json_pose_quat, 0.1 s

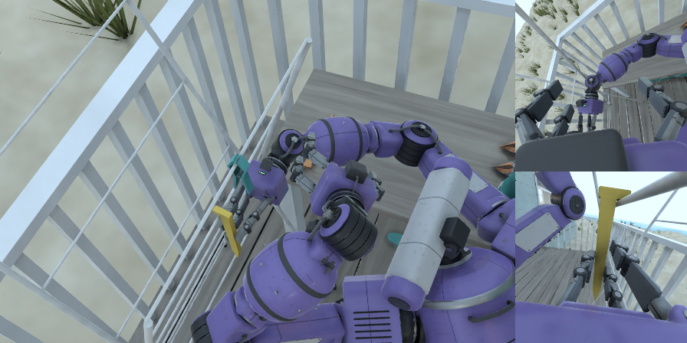R 435 397 967, -65 76 -1, 76 65 -6, 24. L 392 167 1151, 81 -28 -51, -52 -74 -42, 128. Camera -161 396 2054, 55 -7 -83, -33 -93 -14
{"right": {"position": [0.435, 0.397, 0.967], "rotation": [0.649, -0.317, -0.634, -0.276], "gripper": 0.024}, "left": {"position": [0.392, 0.167, 1.151], "rotation": [0.044, -0.793, 0.355, -0.493], "gripper": 0.128}}

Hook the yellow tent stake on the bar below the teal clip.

{"right": {"position": [0.433, 0.395, 0.967], "rotation": [0.648, -0.320, -0.633, -0.279], "gripper": 0.023}}
